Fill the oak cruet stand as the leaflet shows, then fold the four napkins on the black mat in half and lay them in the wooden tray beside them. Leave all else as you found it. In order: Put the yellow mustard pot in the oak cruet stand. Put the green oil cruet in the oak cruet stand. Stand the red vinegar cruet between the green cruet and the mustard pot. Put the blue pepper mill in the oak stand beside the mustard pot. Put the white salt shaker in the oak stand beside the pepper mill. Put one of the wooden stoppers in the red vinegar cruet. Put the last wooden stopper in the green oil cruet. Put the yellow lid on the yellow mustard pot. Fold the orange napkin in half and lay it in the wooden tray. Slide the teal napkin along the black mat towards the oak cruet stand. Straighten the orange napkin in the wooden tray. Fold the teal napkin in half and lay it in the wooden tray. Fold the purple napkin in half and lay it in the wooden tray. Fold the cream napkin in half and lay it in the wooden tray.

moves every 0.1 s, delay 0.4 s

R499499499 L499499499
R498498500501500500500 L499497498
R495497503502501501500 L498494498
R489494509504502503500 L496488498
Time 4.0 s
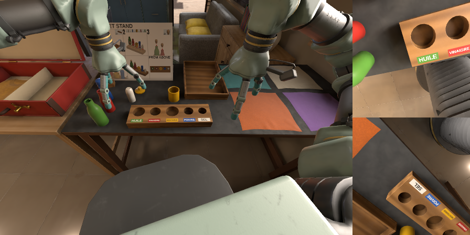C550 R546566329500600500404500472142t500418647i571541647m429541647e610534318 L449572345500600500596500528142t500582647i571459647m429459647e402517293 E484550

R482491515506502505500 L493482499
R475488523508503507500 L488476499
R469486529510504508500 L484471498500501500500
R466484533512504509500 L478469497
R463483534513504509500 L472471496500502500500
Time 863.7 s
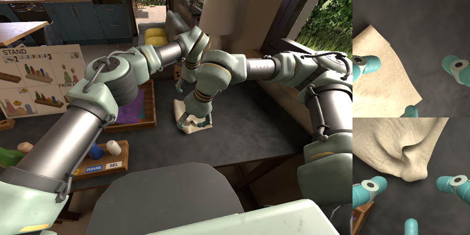C548 R512595334483597518515521403065t500460647i535520646m465520646e591542327 L515592386504594535507465593081t500549647i542476646m458476647e463540315 E490548

R499498498
L499498498
hold
Rt500501500i499499500m501499500
R499500499t500504499i496498499m504498499
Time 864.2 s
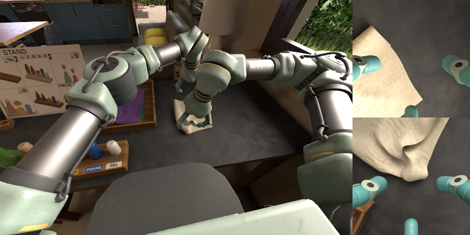C548 R511594333483597518515521403065t500460647i535520646m465520646e591542327 L514592386504594535507465593081t500549647i542476646m458476647e462540315 E490548

R499502500501499499500t500501500i499499500m501499500
R498505501502497498500
R497507503503496498500
R497510504504495497500
R497513505505494497500
R497515505505493496500
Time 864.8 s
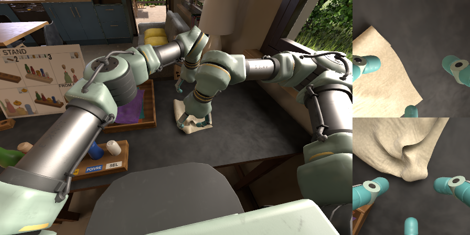C548 R511595334484597519516521404061t500461647i533519646m467519646e590542328 L514592386504594535507465593081t500549647i542476646m458476647e462540315 E490548

R496516505506493496500
R496515505506493496500
R497515505505493496500
R497514504504494496500
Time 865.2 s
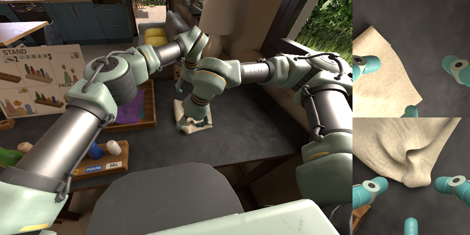C548 R511599336486596522523525406062t500461647i534519646m466519646e588543329 L514592386504594535507465593081t500549647i542476646m458476647e462540315 E490548

R497513503504495497500
R498511502503496498500
R499510501
R499509500501499499500
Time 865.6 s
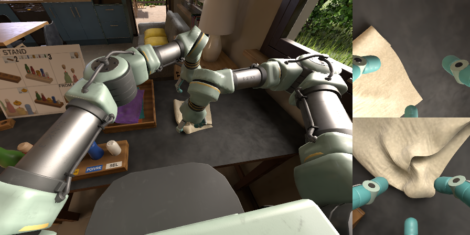C548 R510605338488596527531529409062t500461647i534519646m466519646e586544330 L514592386504594535507465593081t500549647i542476646m458476647e462540315 E490548

R499509499
R499508499
R499507499
R499505499
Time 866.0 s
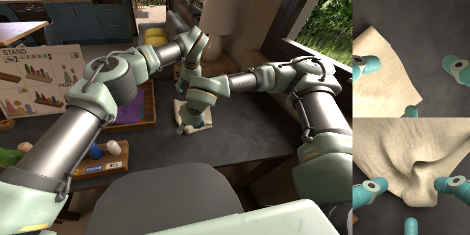C548 R510609339489595529535531411062t500461647i534519646m466519646e585546330 L514592385504594535507465593081t500549647i542476646m458476647e462540315 E490548

R499503499
hold
R500500499
hold
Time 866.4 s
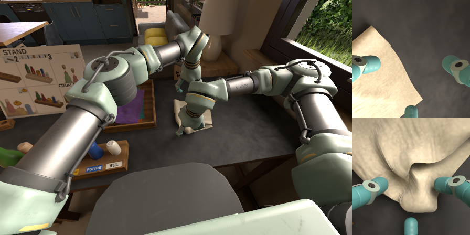C548 R509611339489595529535531411062t500461647i534519646m466519646e584548330 L514592385504594535507465593081t500549647i542476646m458476647e462540315 E490548

hold
hold
Ri496498501m505498501
Ri497499501m503499501
Ri497498501m504498501
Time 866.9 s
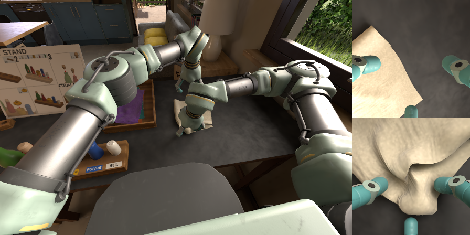C548 R510612339489595529535531411062t500461647i534519646m466519646e585548330 L514592386504594535507465593081t500549647i542476646m458476647e462540315 E490548

Ri496498501m504497500
Ri496498500m505497500
Ri495497500m505497500
Ri495497500m505497500
Ri495497499m505497499
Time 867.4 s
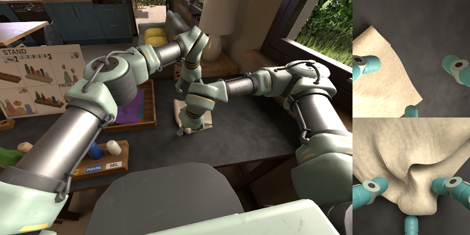C548 R510612339489595529535531411056t500461647i530517647m470517647e585548330 L514592386504594535507465593081t500549647i542476646m458476647e462540315 E490548

Ri495497499
hold
hold
hold
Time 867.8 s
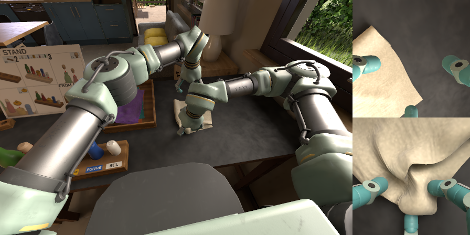C548 R510612339489595529535531411047t500461647i525514647m476514647e585548330 L514592386504594535507465593081t500549647i542476646m458476647e462540315 E490548

R499499497
R500499496
R501500494
R501500493
R502500493
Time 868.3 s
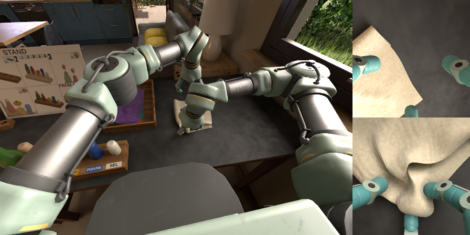C548 R510612339489595529535531411044t500461647i522512647m478512646e585548330 L514592386504594535507465593081t500549647i542476646m458476647e462540315 E490548

R501500494
hold
hold
hold
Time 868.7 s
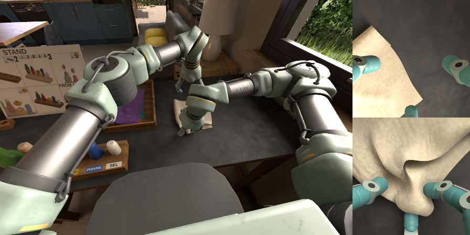C548 R510612337489595529535531411043t500461647i522512646m478512646e585549330 L514592386504594535507465593081t500549647i542476646m458476647e462540315 E490548

Ri497498501m503498501
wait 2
Ri497498501m503498501
Ri497498501m503498501
Ri497498500m503498500
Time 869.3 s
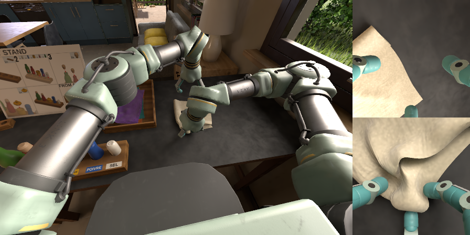C548 R510613336489595529535531411042t500461647i521512647m479512647e585549330 L514592386504594535507465593081t500549647i542476646m458476647e462540315 E490548

Ri495497499m505498499
Ri495497499m505497499
Ri495497499m505498499
Ri495497499m505497499
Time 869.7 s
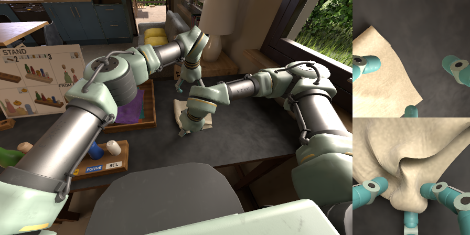C548 R510613336489595529535531411037t500461647i517510648m482510648e585549330 L514592386504594535507465593081t500549647i542476646m458476647e462540315 E490548

Ri494497498m505497498
Ri494497498m505497498
Ri494497498m506497498
Ri494497497
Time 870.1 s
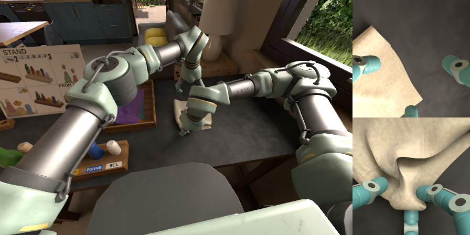C548 R510613336489595529535531411029t500461647i512507647m487507647e585549330 L514592386504594535507465593081t500549647i542476646m458476647e462540315 E490548

Rm506498498
hold
Rm505498498
hold
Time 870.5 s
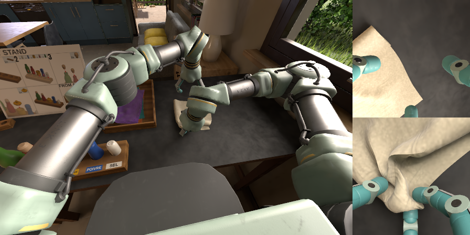C548 R510613336489595529535531411024t500461647i509504647m490505647e585549330 L514592386504594535507465593081t500549647i542476646m458476647e462540315 E490548

R500499498
hold
R500498496499501500500
R501498494499502500500
R502497492499503500500
R502497491499503499500
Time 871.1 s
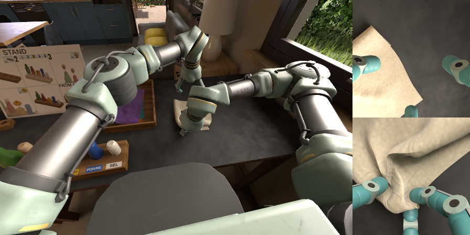C548 R510613336489595529535531411021t500461647i508502645m492504646e585549330 L514592386504594535507465593081t500549647i542476646m458476647e462540315 E490548

R502497490498503499500
R502497490498504499500
R502497489498504500500
R502497490498504500500
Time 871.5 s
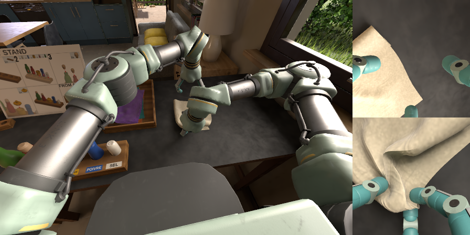C548 R511612334490595528532530410021t500461647i508502645m492503646e585549330 L514592385504594535507465593081t500549647i542476646m458476647e462540315 E490548

R503497489498504499500
R503497489498504499500
R503497489498504499500
R502497490498503499500
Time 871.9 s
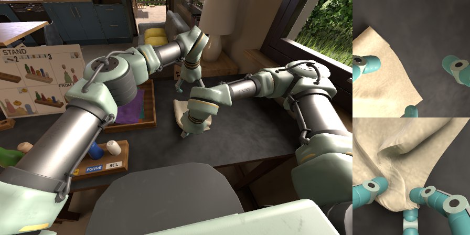C548 R512612331492596526529527408021t500461647i508502645m492503646e585549330 L514592386504594535507465593081t500549647i542476646m458476647e462540315 E490548

R503497490498504499500
R502497489498503499500
R502497489498504500500
R502497489498504500500
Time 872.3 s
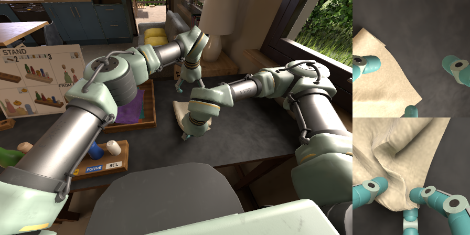C548 R513611328494597524525525406021t500461647i508502645m492503646e584548331 L514592386504594535507465593081t500549647i542476646m458476647e462540315 E490548

R503497490498504499500
R502497491498503499500
R502497492499502499500
R501497494499502499500
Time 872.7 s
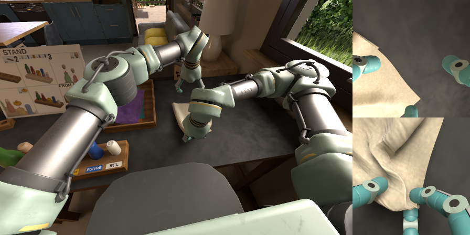C548 R514611325495597522521523405021t500461647i508502645m492503646e584548331 L514592386504594535507465593081t500549647i542476646m458476647e462540315 E490548

R501498495
hold
hold
hold
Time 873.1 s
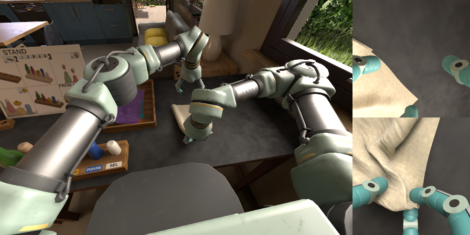C548 R515610323496598521518521404021t500461647i508502645m492503646e584548331 L514592386504594535507465593081t500549647i542476646m458476647e462540315 E490548

L498500497t500496500i497502500m503502500
L498502497499499500500i496502500m504503500
L497506496498498500500t500497500i497502500m503502500
L496510495498497500500t500496499i495503499m504503499
L496514493497496500500t500499500i499500500m501500500e500514500
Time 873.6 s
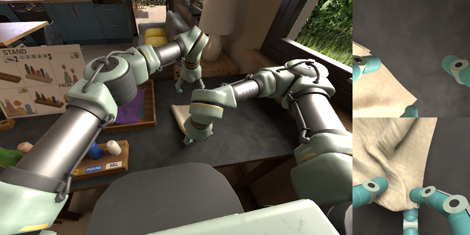C548 R516610322497598520518521404021t500461647i508502645m492503646e583548331 L514592385504594535507465593081t500548647i542476646m458476647e462540315 E490548

L494517493497495500500i501500500
L494519493496494500500m499499500
L494519493496493500500
L494519492495493500500
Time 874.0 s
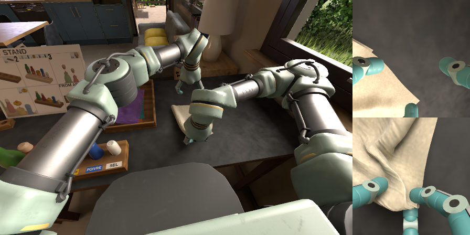C548 R516610322497598520518521404021t500461647i508502645m492503646e583548331 L514595384503595533505467594071t500544646i537479646m462479646e462542315 E490548

L495519492496493500500
L495518492496494500500
L495517493497495500500
L496515494497496500500
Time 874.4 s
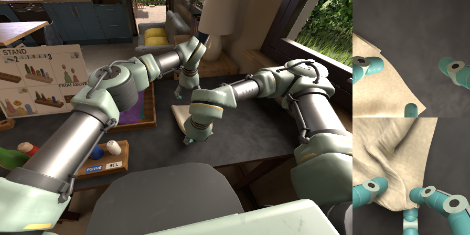C548 R516610322497598520518521404021t500461647i508502645m492503646e584548331 L512601383501596528498472596073t500545647i539478646m462478646e462546316 E490548

L497512495498497500500
L498509496
L498507497
L498506498
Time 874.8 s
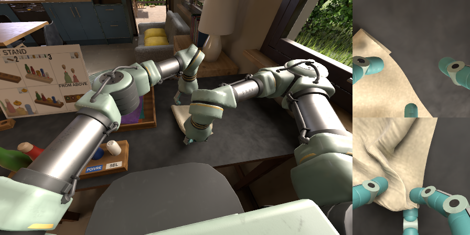C548 R516610322497598520518521404021t500461647i508502645m492503646e583548331 L511608381499597524492476597073t500545647i539478646m461478646e462549316 E490548

L499505498
L499504498
L499504499
L499504499
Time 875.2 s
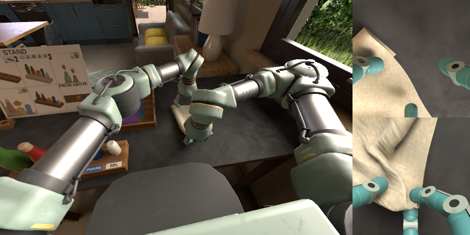C548 R516610322497598520518521404021t500461647i508502645m492503646e583548331 L510611380499597523491477597073t500545647i539478646m461478646e462551316 E490548

L499504499
hold
L499503498
Li500499501
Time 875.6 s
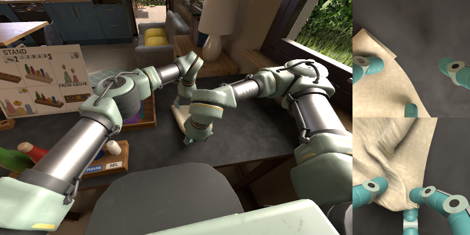C548 R516610322497598520518521404021t500461647i508502645m492503646e583548331 L510613380499597523491477597073t500545647i539478646m461478646e462552316 E490548

hold
Li499498501
hold
hold
Lt500492500i492503501m507504500
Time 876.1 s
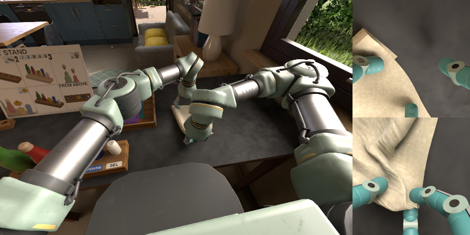C548 R516610323497598520518521404021t500461647i508502645m492503646e584548331 L510613380498597523491477597073t500545647i539479646m461478646e462552316 E490548

L498503498t500488500i489505501m510505501
L497503498t500488500m511505501
L496503497t500489500i489505500m511505500
L495503497t500495500i495501500m506502500
L494503497t500496500i495502500m506502499
L493503497i496502500m507502499
L492503497
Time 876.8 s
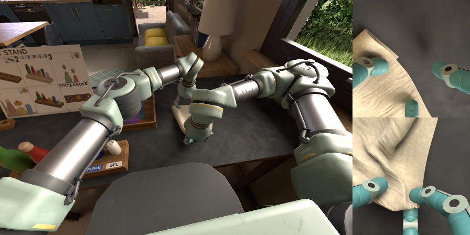C548 R516610323497598520518521404021t500461647i508502645m492503646e584548331 L510613380498597523491477597054t500533647i531483647m468482647e462553316 E490548

L493502497
L494502497t500497499i498501500m504500499
L494502497t500500499i501500501m504500500
L493502496t500501500i502499501m505499500
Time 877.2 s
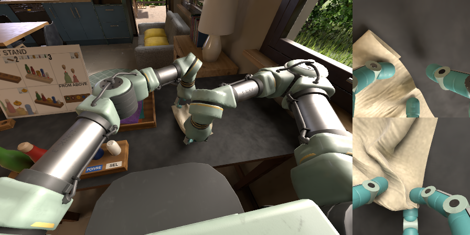C548 R515610323497598520518521404021t500461647i508502645m492503646e583548331 L509613379499597523491477597043t500528647i525486646m471485647e458553316 E490548

Lt500501501
L494502497i504498502m506498501
Li505497502
hold
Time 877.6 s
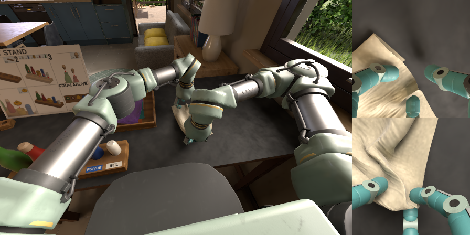C548 R516610323497598520518521404021t500461647i508502645m492503646e583548331 L508614378499597523491477597038t500526646i521488646m473487646e457553317 E490548

Li505497502m505497500
Li506497502m505496500
hold
Li506496502m503496500
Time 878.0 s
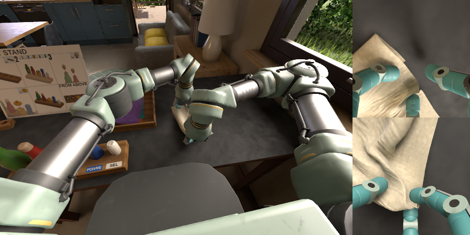C548 R516610322497598520518521404021t500461647i508502645m492503646e583548331 L508613378499597523491477597037t500527647i522488646m475488647e455553317 E490548

Li507496502
Lt500494500i498501501m505502500
Li497502501
L499502498t500494499m504503500
L500502498t500495499i496502500m505503500
L502502498i497502499m504502499
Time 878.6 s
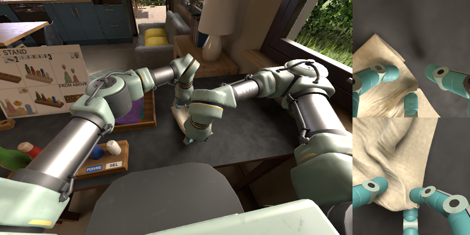C548 R516610323497598520518521404021t500461647i508502645m492503646e583548331 L507613378499597523491477597036t500527647i522487646m478487646e455553317 E490548

L503502498t500491496i489506494m512506494
L503502498t500484492i479511488m520511488
L503501498t500483491i478512487m521512486
L503499498t500491496i488506494m511507493
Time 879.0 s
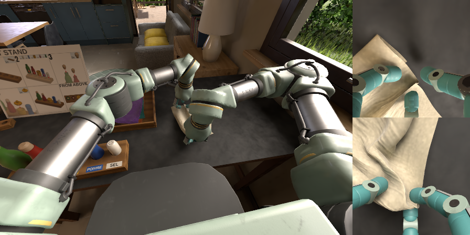C548 R516610323497598520518521404021t500461647i508502645m492503646e584548331 L507614378499597523491477597025t500520646i519490646m482490647e456553317 E490548

Lt500496499i492503497m508503497
L501499498t500498500i494502498m506501498
Lt500500501i496501499m504500499
Lt500501501i498499500m502499500
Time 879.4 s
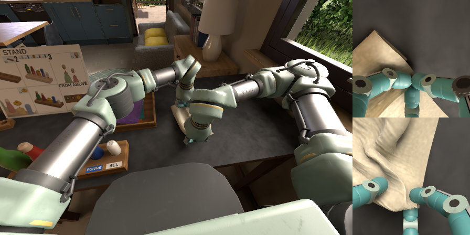C548 R516610322497598520518520404021t500461647i508502645m492503646e584548331 L509614377499597523491477597001t500508641i509497641m492498641e457553316 E490548

Lt500503502i500498502m500498502
Lt500503502i501498502m498497502
Lt500503502i502498502
Lm498498502
Li502498502m498498502
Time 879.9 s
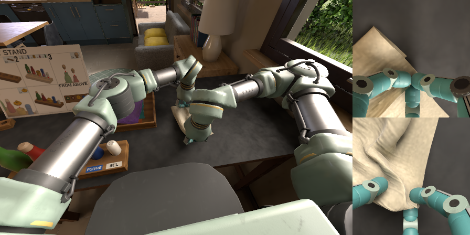C548 R516610322497598520518521404021t500461647i508502645m492503646e584548331 L509614377499597523491477597004t500510644i510495643m491496643e457553316 E490548

Lt500502501i503498502m497498502
hold
L500498498t500505501i505497502m495497502
Lt500505501i507496502m493496502
L500497498i507495503m492495503
L499497499i507495502m492496502
L499497499i505496502m494496502
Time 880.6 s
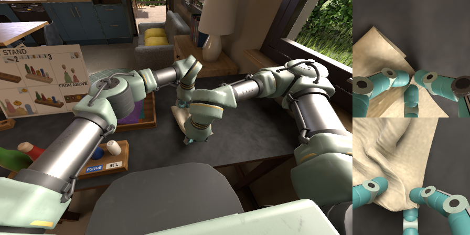C548 R516610322497598520518521404021t500461647i508502645m492503646e584548331 L509614377499597523491477597009t500514646i511494645m490494645e457553316 E490548

Li505497502m495497502
L499498498i503498502
hold
Lm498499501
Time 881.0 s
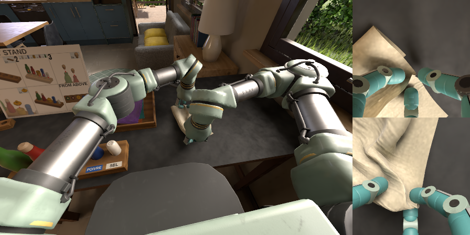C548 R516610322497598520518521404021t500461647i508502645m492503646e584548331 L509614377499597523491477597021t500518647i516490646m483491646e457553316 E490548

Li501499501
Lm500499500
Li501500499m503502500
Li497502500
hold
Lm504501500
hold
Li498501500m504502499
Lm505502499
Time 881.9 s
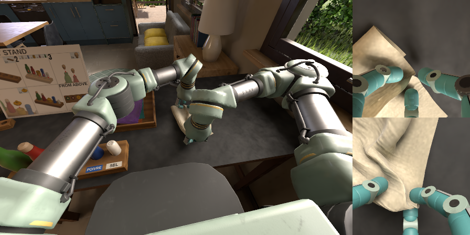C548 R516610322497598520518521404021t500461647i508502645m492503646e584548331 L509613377499597523491477597021t500518647i517491647m483491647e457552316 E490548

Lm505502499
Lm505503499
Li499501500m505503498
Li498501500m505503498
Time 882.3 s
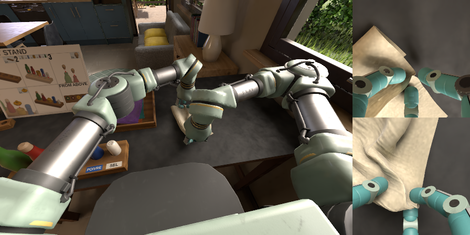C548 R516610322497598520518521404021t500461647i508502645m492503646e584548331 L509613377499597523491477597017t500518647i514492647m487492647e457552316 E490548

Lm504503498
Li498501500m503502499
Li498501500
hold
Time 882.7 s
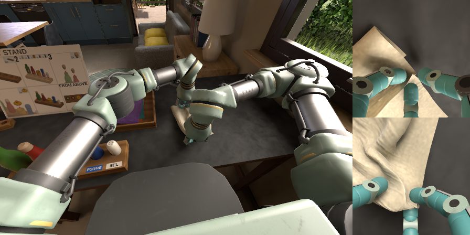C548 R516610322497598520518521404021t500461647i508502645m492503646e584548331 L509613377499597523491477597012t500518647i513492647m493495646e457552316 E490548

Li498501500
R499498499
L499498499i498501500
R499496499 L499496499
R500495499 L499494499501499500500i498501500
R500493499 L499491499
R500493499 L498490499501498500500
